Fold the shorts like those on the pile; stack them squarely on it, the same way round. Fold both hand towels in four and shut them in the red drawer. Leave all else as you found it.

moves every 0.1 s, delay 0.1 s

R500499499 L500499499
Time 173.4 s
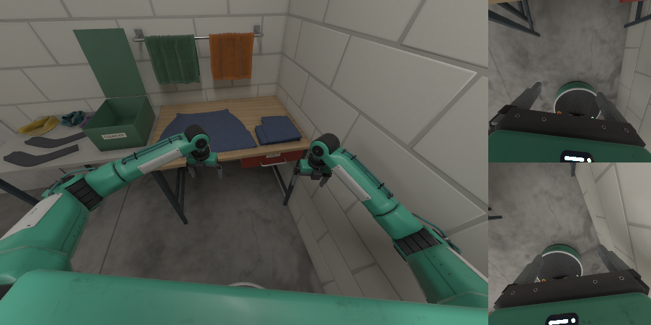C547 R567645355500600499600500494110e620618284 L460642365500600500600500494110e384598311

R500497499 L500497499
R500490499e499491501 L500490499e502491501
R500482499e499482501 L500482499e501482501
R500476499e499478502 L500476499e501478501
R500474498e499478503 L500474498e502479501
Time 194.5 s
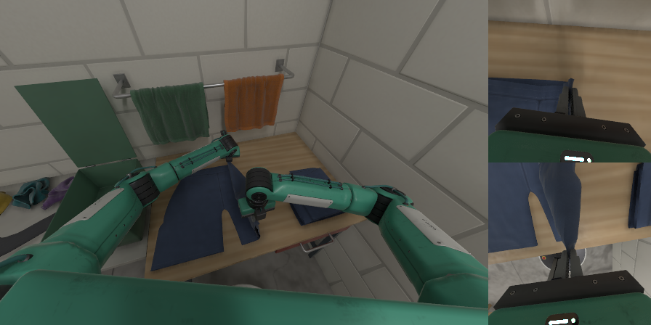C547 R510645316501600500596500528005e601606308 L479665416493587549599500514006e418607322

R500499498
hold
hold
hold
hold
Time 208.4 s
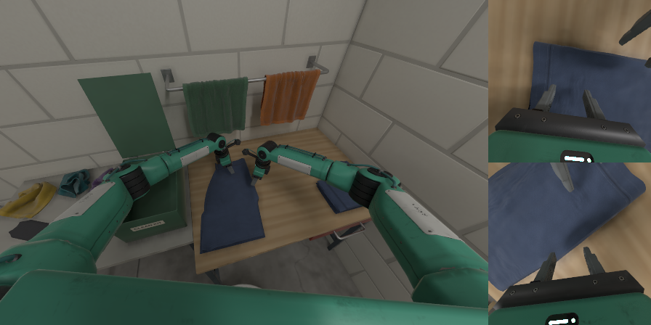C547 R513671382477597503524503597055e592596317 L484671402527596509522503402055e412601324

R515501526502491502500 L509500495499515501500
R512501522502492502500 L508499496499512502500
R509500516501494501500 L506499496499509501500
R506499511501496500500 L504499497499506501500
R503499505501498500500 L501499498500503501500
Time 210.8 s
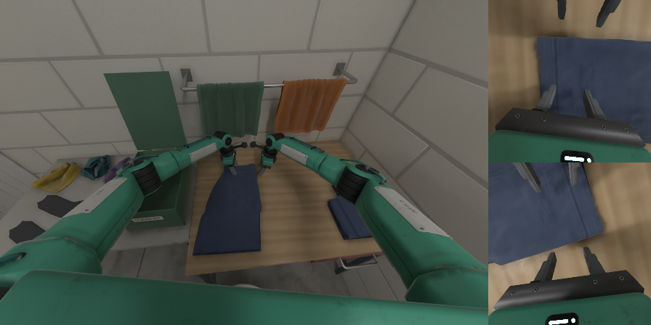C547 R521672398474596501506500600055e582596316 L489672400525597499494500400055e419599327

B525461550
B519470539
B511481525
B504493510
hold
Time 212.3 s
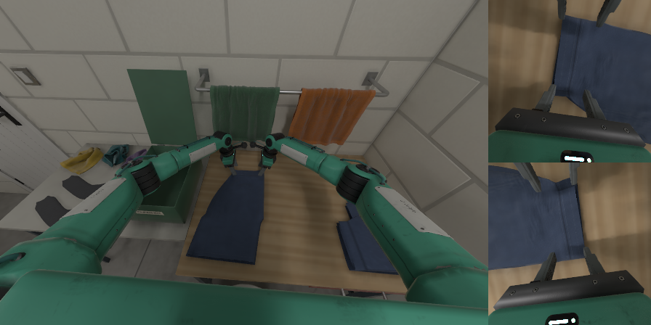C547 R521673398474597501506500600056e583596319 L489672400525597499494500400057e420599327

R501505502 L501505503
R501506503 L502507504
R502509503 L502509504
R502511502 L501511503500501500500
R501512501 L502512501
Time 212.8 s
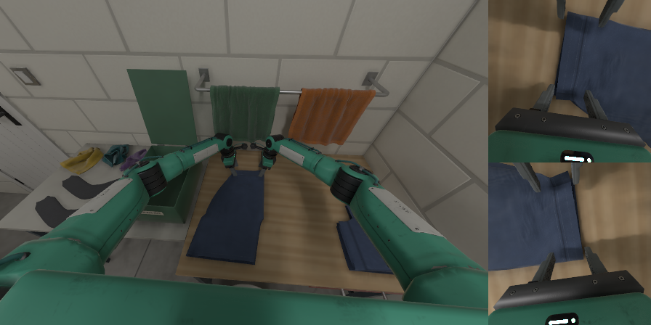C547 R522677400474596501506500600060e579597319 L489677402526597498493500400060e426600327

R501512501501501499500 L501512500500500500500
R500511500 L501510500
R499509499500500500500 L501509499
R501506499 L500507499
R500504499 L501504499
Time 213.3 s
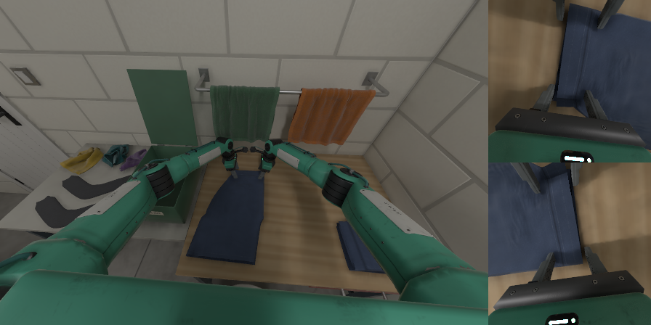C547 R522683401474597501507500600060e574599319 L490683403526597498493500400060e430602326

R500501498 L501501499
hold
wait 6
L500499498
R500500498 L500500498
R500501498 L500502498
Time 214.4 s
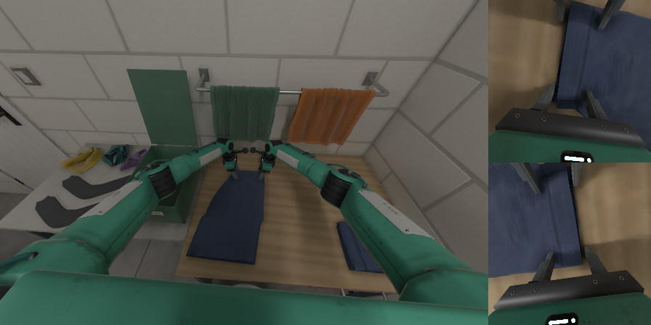C547 R522684401474597502507500600060e573600319 L490684403526597498493500400060e432603326

R500502498 L501502498
R500502498 L501502498
R499501498
R499501498 L501501498
R500501498
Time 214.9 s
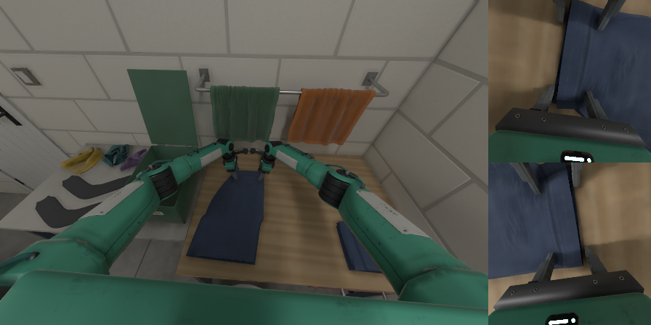C547 R522686401474597502507500600060e572601319 L490685403526597498493500400060e433603326

L501502498
R500501499
hold
R500501498
hold
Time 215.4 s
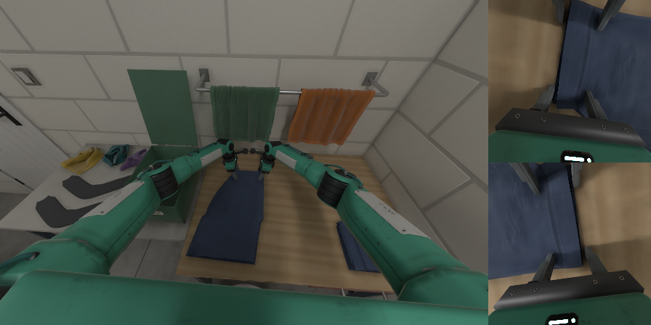C547 R522686401474597501507500600061e571601319 L490685404525597498493500400060e433603327

hold
hold
R500502498
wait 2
R500502499500500500500 L501502498500500500500
R500502499498500500500 L501502498498500500500
R500502498497500500500 L501502499496500500500
R500502498497500500500 L501502499496500500500
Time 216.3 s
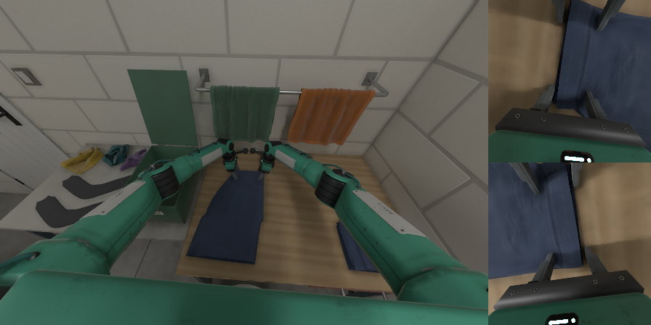C547 R522686401474597499507502600061e568600320 L490686404525597496493498400060e435603327

R500501498497500500500 L501502498
R500501498 L500502497499500500500
hold
hold
hold
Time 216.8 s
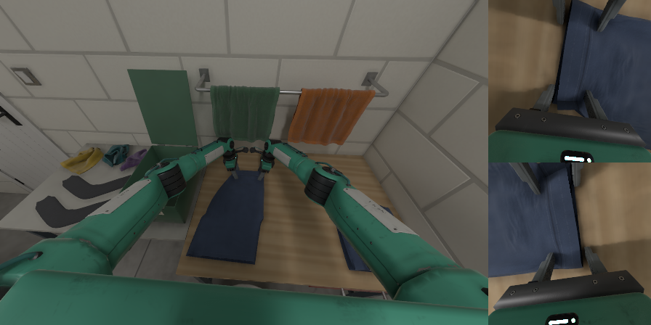C547 R522686401474596495507507600060e561599321 L491686404525596492493494400060e440602328

R500501498501500500460 L500502498500500500490
R500501498501500500460 L500502498500500500490
R500500498501500500460 L500502497499500500490
L500502497499500500490
L500502497500500500490
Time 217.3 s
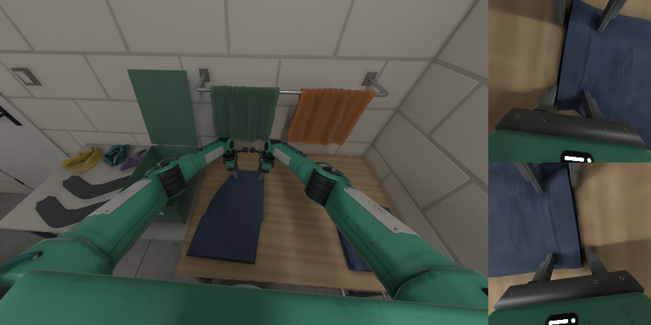C547 R522686401474596495507507600061e561599321 L491686404525596492493494400050e440602328

R501501499501500500490 L500502497500500500490
R501501499501500500490 L500502498500500500490
R500501498501500500490 L500502498500500500490
R501501498501500500490 L501502498500500500490
R501502497500500500490 L500502498500500500490
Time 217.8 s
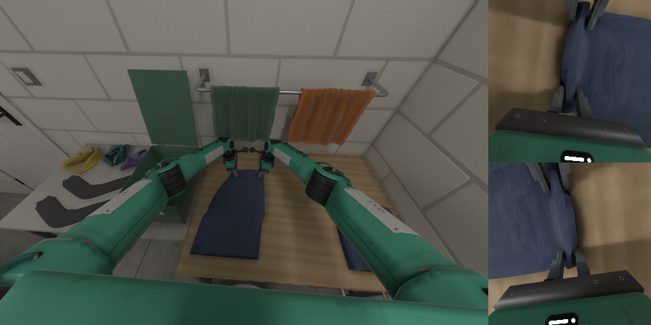C547 R521686402474596496507506600024e562599321 L491686404526596492493493400023e440602328

R501502497500500500490 L500502498501500500490
R501502498500500499492 L500503499501500500493
R501502498500500499493 L499502499500500500493
R501501497500500500494 L499502498500500500494
R502501497501500500495 L500503499500500500494
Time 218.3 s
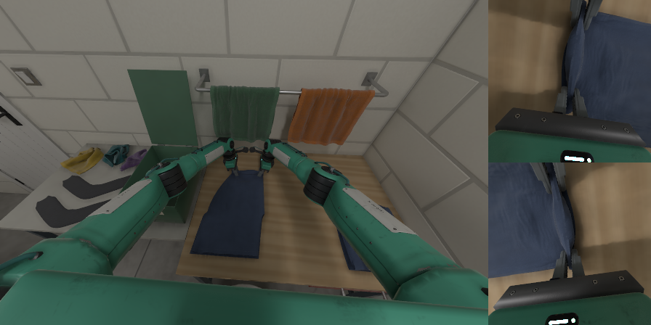C547 R521686402474596495506507600009e560599321 L491685404526596492493493400012e440602328

L500502499501499501494
L499502498501499501500
L499502498500500500500
hold
hold
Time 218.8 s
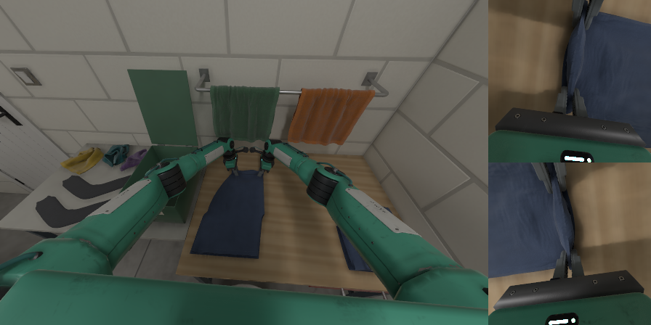C547 R521686402474596496506506600008e563599321 L491685404526596492493493400011e440602328

L499503498
hold
L499502498
R502502498
hold
hold
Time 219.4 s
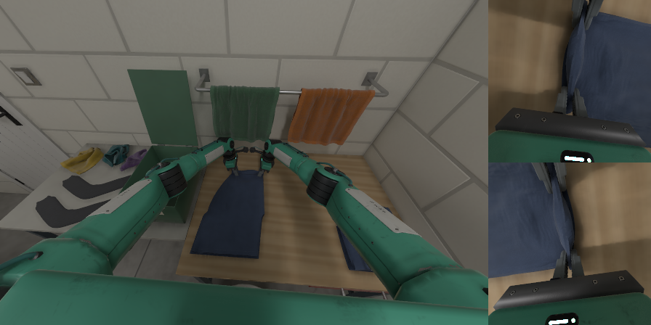C547 R521686402473596496506506600008e562599321 L491685404526596492493493400011e440602328

L500503498
hold
hold
hold
R501498495 L499499495501500500500
R501494492 L499495492
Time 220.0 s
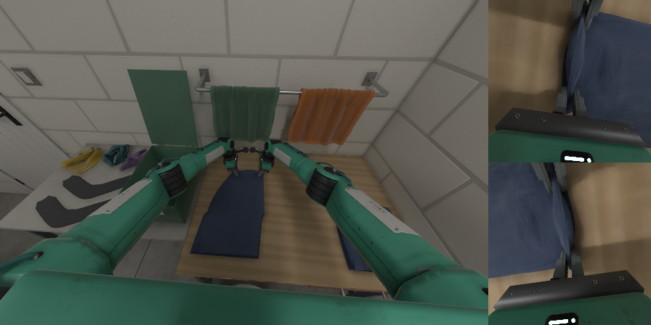C547 R521686401474596496506506600008e564599320 L491685404525596492493494400011e438602328

R501488488502500500500 L498490488502500500500
R501482484503501500500 L498484483502500500500
R500478480503500500500 L498480479503500500500
R500477478502500500500 L498478478503500500500
R499478478502500500500 L498479478502500499500
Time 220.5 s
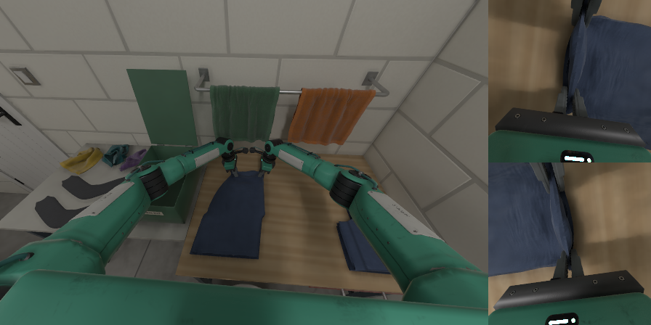C547 R521679395474597500507502600008e582600317 L490679397525597496493498400011e423603325

R499479478 L498480478501500499500
R500479478e521492497 L498480477
R500479477 L498480477
R499479476 L498480476e483493497
R499479476 L498480476
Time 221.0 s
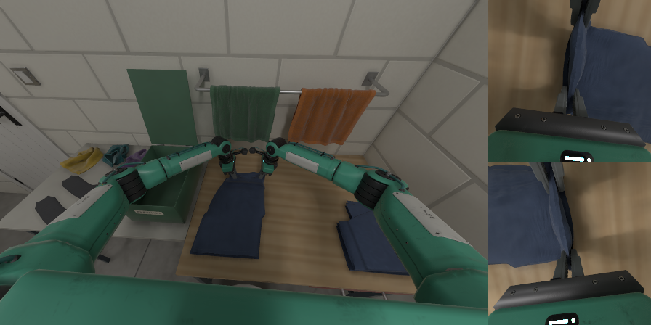C547 R520667382474597502507500600008e600596314 L489667384526597499493501400011e406601321

R499479476 L498480475
R499481476 L498482475
R499481475 L498482475
R499481475 L498482475
R499481475500500500500 L498482475
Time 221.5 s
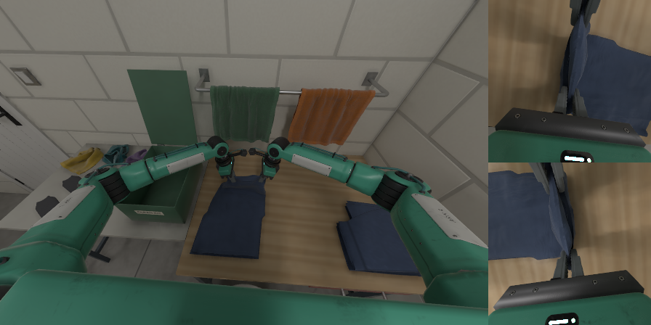C547 R519657369474597502507500600008e609593311 L488657371526597499493501400011e396599318

R499482475 L498482475
R499484476 L498484477
R499487479 L498487480
R500490485e505494500 L499490485
R500493489 L499493489e497496501
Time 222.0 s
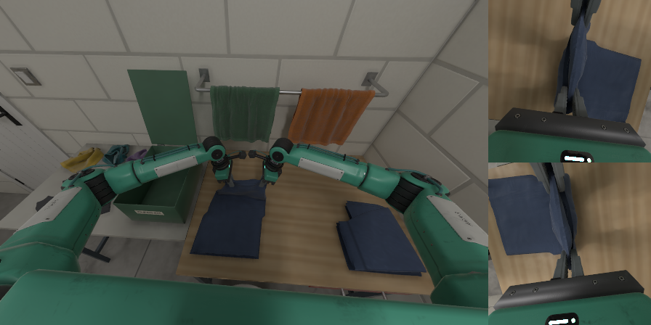C547 R518649357474597502507500600008e614591309 L487649359526596499493501400011e390597316

R500496494 L499496494
hold
hold
hold
hold
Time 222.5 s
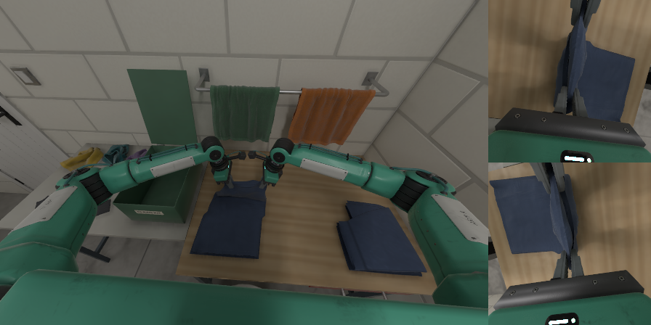C547 R518648355474597501507500600008e615590309 L487648357526596498493500400011e389596316

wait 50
R500498494 L500499494
R500498488 L499498488
R499498481 L499497481
R498497476 L499497476
R498498472 L499498472
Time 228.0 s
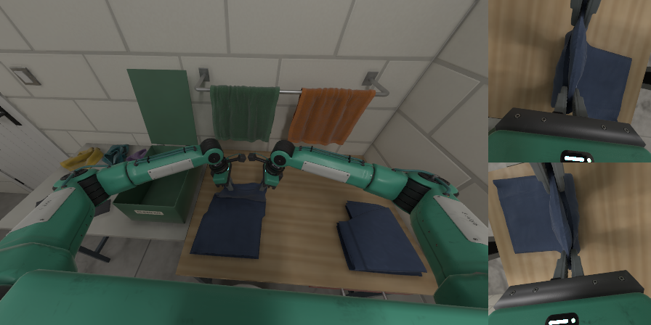C547 R518647350474597502507500600008e616591308 L487647352526596499493500400011e388596314

R497499469 L498499469
R497499468 L498499468
R497499469 L498499469
R498501470 L499502470
R498504470 L499505470
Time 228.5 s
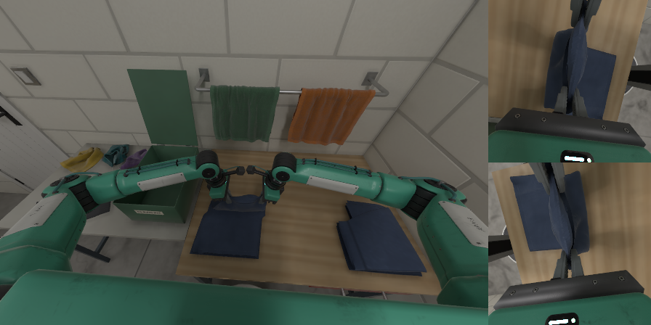C547 R517647334474597502507500600007e620593304 L486647337526597499493501400011e383598310

R498509471 L498508472
R498514472e502508494 L498513472
R498517472 L498517472
R498519473 L498520473
R499521474 L498521474
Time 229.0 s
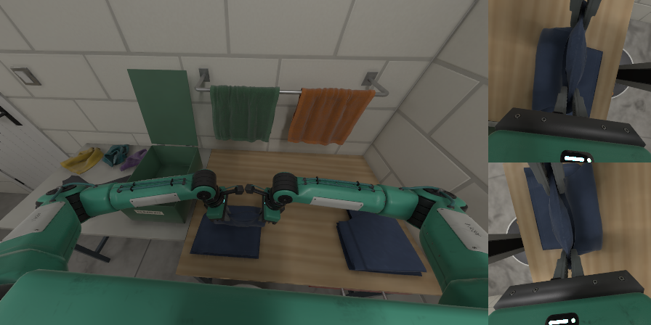C547 R515654317474597502507500600007e621599300 L485655320526597499493500400011e379604303

R499522475 L499521475e498509491
R499522476 L499521475
R499521477 L499520477
R499521478 L498521478
R499522480 L498522479
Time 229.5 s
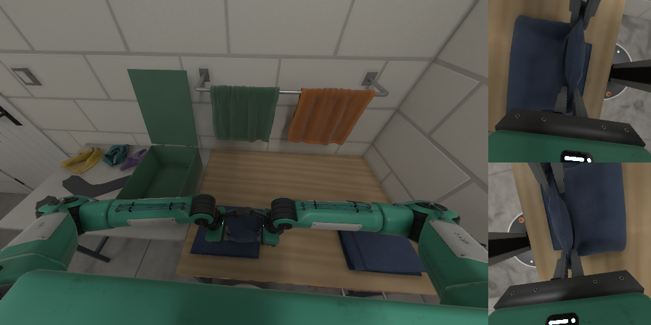C547 R515666306474597502507500600007e621606295 L485666308526597499493500400011e378608299

R499521482 L499522481
R499519484 L499519485
R499515488 L500514489
R500509493 L500509493
R500504496 L500505496
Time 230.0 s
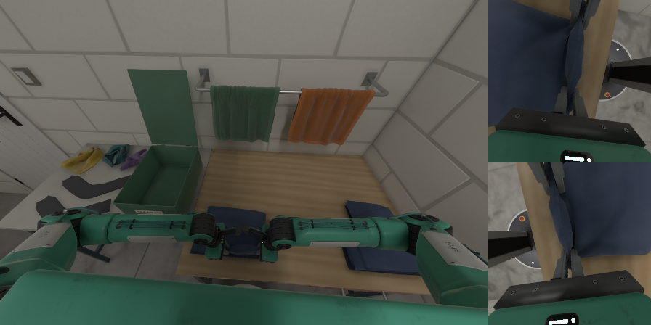C547 R514677297474597502507500600007e621613290 L484677299526597498493500400011e378614293

R500501498
hold
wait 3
R500500500
L501499499
hold
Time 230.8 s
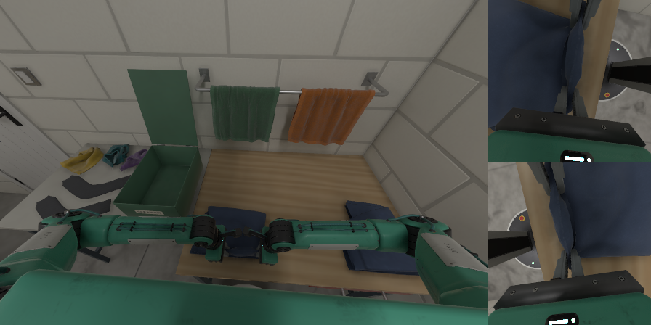C547 R514678296474597502507500600007e620614289 L484678298526597498493500400011e378615292

hold
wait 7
R501501498 L501501498
R502504497 L502503496
R503505496 L502504495
R503504496 L502505495
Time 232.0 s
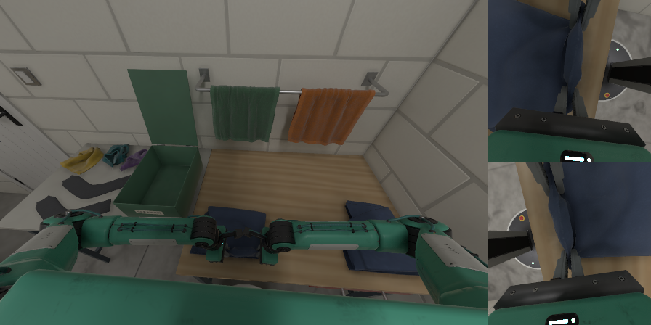C547 R514679296474597502507500600007e621614288 L485679297526597498493500400011e378616292

R503504496 L502504495
R502505496 L502504495
R502505496 L502504495500500501500
R503504497 L502504495
R502502498
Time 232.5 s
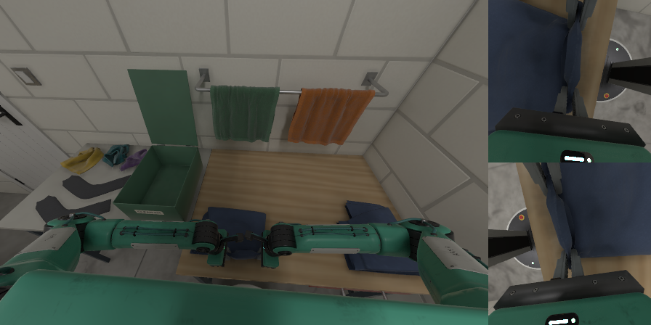C547 R516682294474597502507500600008e622615287 L486682295525597498493500400011e380618291

L501500498
hold
hold
R500499499
hold
hold
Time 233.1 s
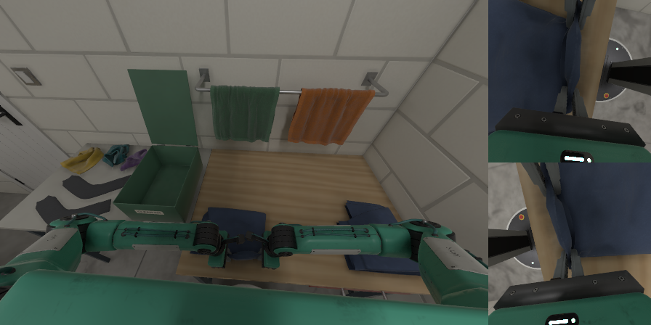C547 R516682294474597502507500600008e622615287 L486682295525597498493500400011e380618291

hold
R500500499500500500533 L500500499500500500529
hold
hold
hold
hold
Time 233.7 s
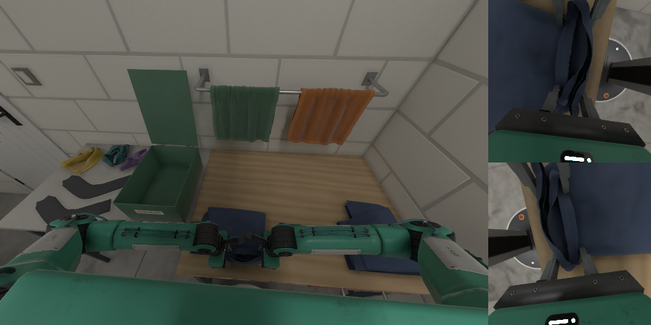C546 R516682294474597502507500600041e622615287 L486682295525597498493500400040e380618291

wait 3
R500501497 L500500497
R500502493 L500500494
R500501489 L500500491
R500501487501500500497 L500500488
R499502484501500499490 L499501486500499499500
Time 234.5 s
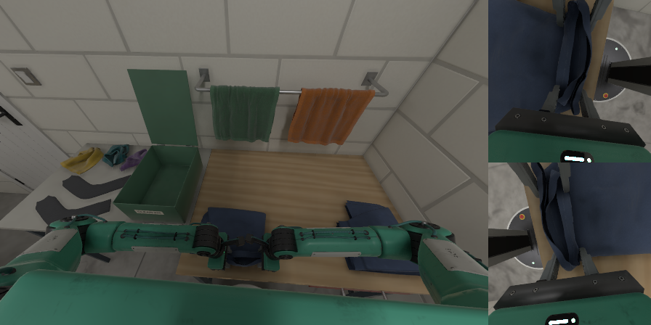C547 R516683291474597502507500600041e622616285 L486683292525597498493500400040e380619290

R499501483500500499505 L499501484
R499500483500500500509 L499500483
R499500482 L499499483
R499499482 L499499482
R499499482 L499499483
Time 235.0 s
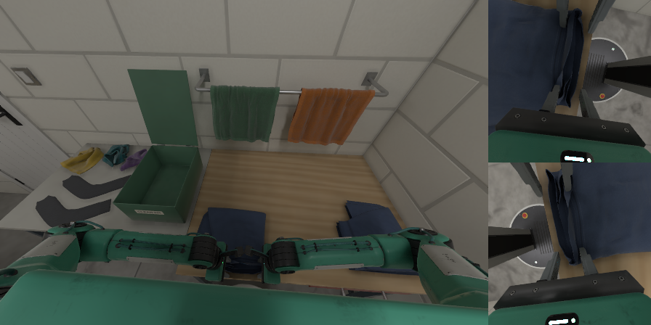C546 R515684283475597502507499600040e622619282 L485683284526597498494500400040e379621286

R499499483 L499498485
R499498486 L499498486
R499498489 L499499489
R499499493 L500499493
R500499496 L500499496
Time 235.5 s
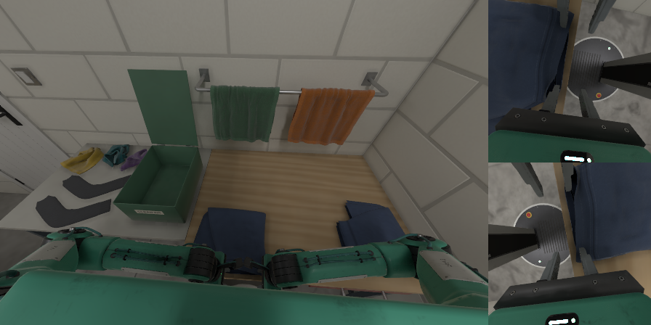C546 R515683275475597502507499600040e621622279 L485683277526597499494500400040e378623283

L500499498
hold
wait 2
R500499499500500500525 L500498499500500500525
R500493500 L499493500500501501500
R500485501 L499487502500501502500
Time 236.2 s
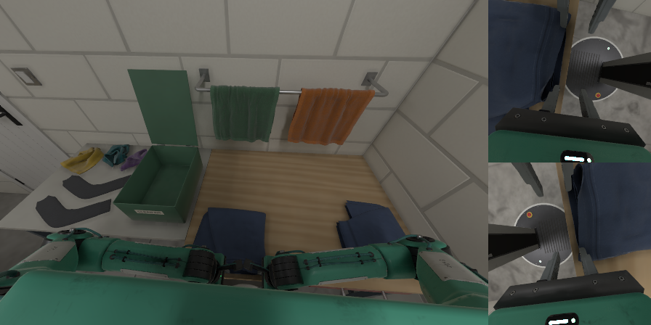C546 R515683274475597502507500600056e621622279 L485682276526597498494500400058e378622283

R500478504 L498480504500500503500
R500475507499500500500e501489513 L496476508501500505500
R500479511e501487514 L495480512500501507500
R501485516499500500500e502488512 L494485517499501508500
R501489523498500501500e503487512 L493490524499500509500
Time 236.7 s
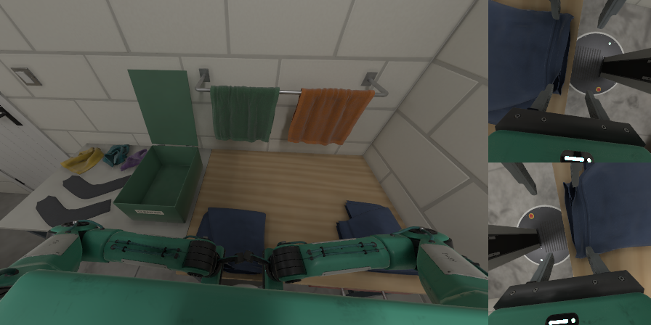C546 R515672278475597501507500600065e622618284 L483672280518598498493500400065e380620289

R502491529498500501500 L491492531499500509500
R503493535498500500500 L491493536499500509500
R503494539498500500500 L490495539499500509500
R502496540498500500500 L490496540498500509500e508484521
R502497540498500500500 L491496540498501509500
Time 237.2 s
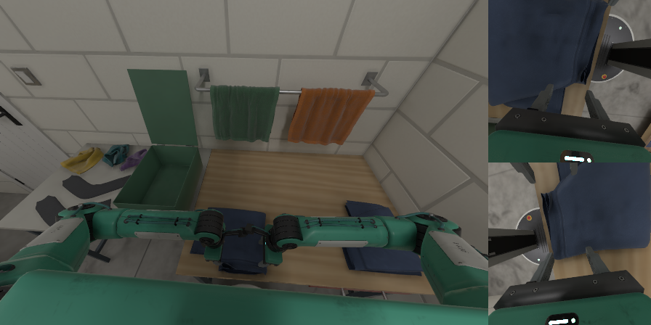C547 R516668295474596497507505600065e623610290 L478668298502600496493496400065e384614299

R503498537498500500500 L491498539499501509500
R503499534 L491499536499500508500
R502500533499500500500 L491501535499500507500
R501502532498500500500 L491502534499501506500
R502504531 L492504534499501506500
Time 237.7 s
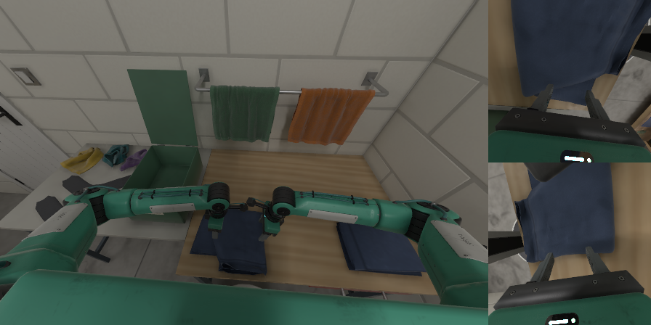C547 R517667316474596493506509599065e621605296 L473668319486599492493491401065e389608308

R502505531499500501500 L492506534500500506500
R502506528498500501500 L493506530500500505500
R502507523 L493506526499501504500
R501505517 L495505520499501503500
R500503511 L497503513500500502500
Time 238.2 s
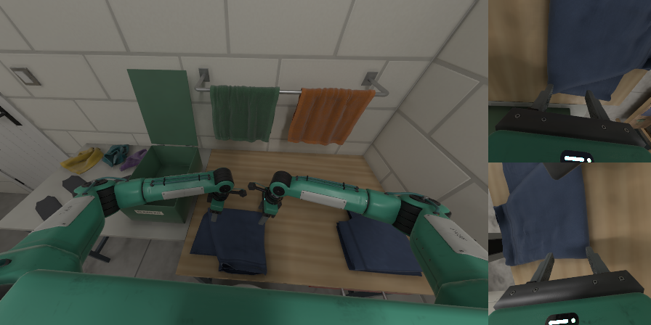C547 R518671332473596490506512599065e617604300 L468671337476596490493488401065e394605313

R500501505500500500500 L498501506
L499499501501500501500
L500499499
R500499499
hold
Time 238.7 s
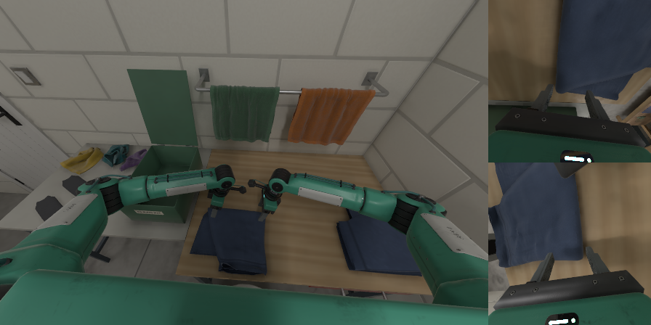C547 R518672336473596490506512599065e616604301 L468672341473596490493488401065e396605315

hold
R500501499 L499501499
R500503499e498499502 L499503499
R499506499 L499506499
R499508500 L500508499
R500511499500501499500 L500510499
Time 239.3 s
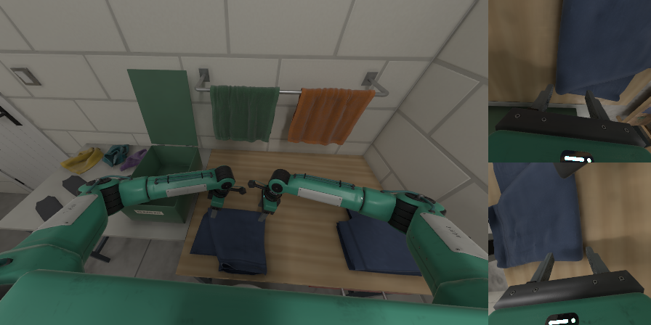C547 R518674336473596490506512599065e615604301 L467674341473596490493488401065e396605314

R500512499 L499511499
R499513499 L498512499
R499512500 L499512500
R499510500 L499511500
R500509500 L499509499
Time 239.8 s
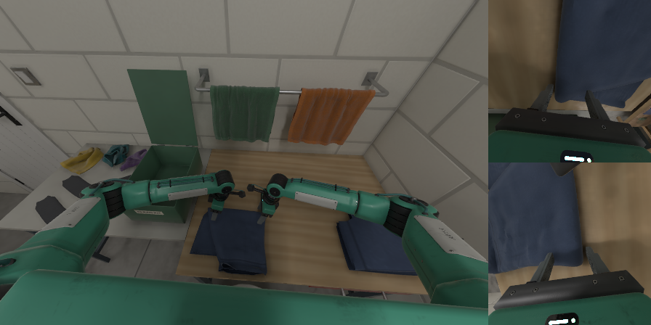C547 R517681336474596490507512599065e613608300 L467681341473596490493488401065e397608313

R500507499 L500506499
R499504499 L500504499
hold
R500500499
hold
